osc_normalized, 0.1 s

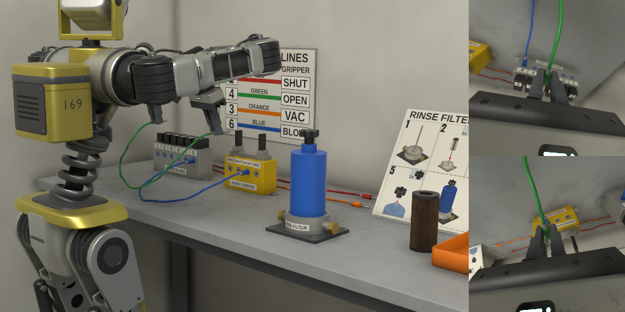R 453 20 194, 33 -5 -94, 15 99 0, 13. L 461 294 197, 23 1 -97, -6 100 0, 13. Base. Camera -848 -1350 475, 70 69 -18, 71 -71 0

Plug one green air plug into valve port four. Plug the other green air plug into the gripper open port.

[0.038, 0.092, -0.030, 0.011, -0.007, 0.067, 1.00, 0.030, 0.023, 0.006, -0.002, 0.002, -0.023, 1.00, 0.000, 0.000, 0.000]
